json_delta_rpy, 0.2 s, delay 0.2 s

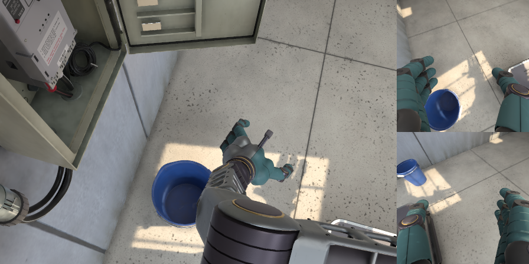R 615 -63 502, 29 76 -58, 89 -44 -13, 202, tips 0 -119 232, 37 116 235, 0 116 235, -37 116 235. L 369 624 643, 61 -24 -76, -39 -92 -3, 169, tips 0 103 233, 37 -94 235, 0 -94 235, -37 -94 235. Camera -98 719 1822, 37 10 -92, 28 -96 1

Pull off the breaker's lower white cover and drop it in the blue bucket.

{"right": {"position": {"x": 0.0, "y": 0.2, "z": 0.0}}, "left": {"position": {"x": -10.4, "y": 22.3, "z": 40.2}, "rotation": {"roll": 0.0, "pitch": 3.3, "yaw": 6.3}, "grip": 0.70, "thumb": {"thumb_x": 0.0, "thumb_y": -5.7, "thumb_z": -0.9}, "index": {"index_x": 0.0, "index_y": 5.8, "index_z": 0.0}, "middle": {"middle_x": 0.0, "middle_y": 5.8, "middle_z": 0.0}, "ring": {"ring_x": 0.0, "ring_y": 5.8, "ring_z": 0.0}}}
